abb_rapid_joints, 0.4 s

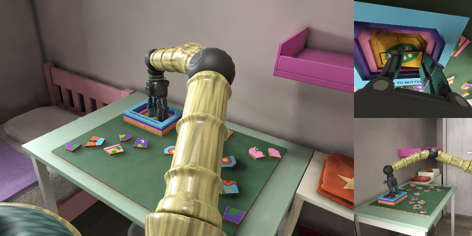R joints 117 15 38 57 -40 -85 71, 931 -191 52, -20 -3 -98, -74 -65 17, 46. Torso joints 414. Camera -114 -228 619, 87 -4 -49, -3 -100 2
MoveAbsJ [117.2,15.2,38.4,57.1,-39.8,-85.0,71.0], vmax, fine, tool0;
g_MoveTo 45.8;
Set_torso [414.1];

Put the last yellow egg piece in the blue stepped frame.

MoveAbsJ [117.9,14.7,37.6,58.3,-41.0,-83.1,71.7], vmax, fine, tool0;
g_MoveTo 42.1;
